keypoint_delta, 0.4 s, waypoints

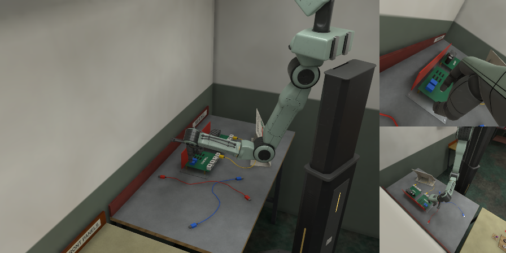R 5 1086 1663, -8 99 14, 32 -11 94, 17, tips 20 31 149, 20 81 150, 8 53 89, -13 49 80. Base. Camera 1221, 0 48 88, 100 1 0

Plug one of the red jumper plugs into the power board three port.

R374579486464492472457500483t500500500i500500500m500500500r500500500 B500500500
